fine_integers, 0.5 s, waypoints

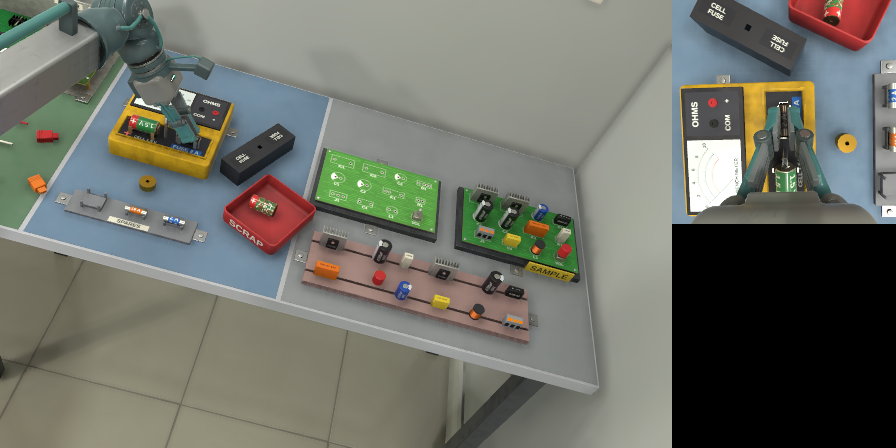R 891 -295 68, 0 -50 -86, -100 -1 0, 8. Camera 56 -510 895, 66 -7 -75, 16 -96 23
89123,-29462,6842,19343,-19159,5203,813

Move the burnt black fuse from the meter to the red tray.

88857,-29882,9483,19351,-19176,5196,19
